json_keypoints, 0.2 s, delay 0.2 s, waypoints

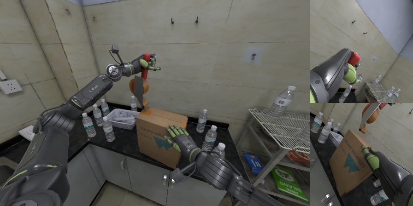R 440 121 1038, 32 34 -88, 60 65 47, 30, tips 56 103 74, 27 143 97, 4 153 102, -18 145 98, -40 123 85. L 590 284 1400, 37 -93 -8, -86 -31 -40, 2, tips -4 -24 121, 21 -45 80, 11 -38 65, -8 -34 63, -20 -33 62. Base. Head 29 28. Camera 103 46 1463, 77 42 -47, 48 -88 0
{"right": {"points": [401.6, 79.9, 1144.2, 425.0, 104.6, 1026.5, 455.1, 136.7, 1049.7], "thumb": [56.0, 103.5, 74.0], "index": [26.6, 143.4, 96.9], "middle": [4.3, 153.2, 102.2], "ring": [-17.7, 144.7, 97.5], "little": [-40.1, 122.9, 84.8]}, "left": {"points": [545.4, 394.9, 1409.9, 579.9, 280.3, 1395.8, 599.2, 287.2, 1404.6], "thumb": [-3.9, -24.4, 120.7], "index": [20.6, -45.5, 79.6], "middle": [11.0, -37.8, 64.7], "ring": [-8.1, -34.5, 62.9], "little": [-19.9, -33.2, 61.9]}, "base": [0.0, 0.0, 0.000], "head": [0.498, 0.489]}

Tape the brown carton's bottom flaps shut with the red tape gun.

{"right": {"points": [404.9, 82.4, 1137.5, 428.8, 108.1, 1021.4, 450.7, 130.8, 1036.2], "thumb": [56.4, 103.4, 74.9], "index": [27.0, 143.0, 97.3], "middle": [4.1, 140.0, 113.9], "ring": [-16.7, 139.1, 103.4], "little": [-40.1, 122.8, 85.0]}, "left": {"points": [544.3, 483.1, 1403.5, 579.6, 368.0, 1399.4, 596.9, 374.8, 1406.9], "thumb": [-3.4, -26.0, 120.7], "index": [20.0, -44.2, 79.9], "middle": [11.5, -38.7, 60.2], "ring": [-8.5, -35.5, 57.3], "little": [-18.7, -32.9, 59.3]}, "base": [0.0, 0.4, 0.000], "head": [0.482, 0.488]}
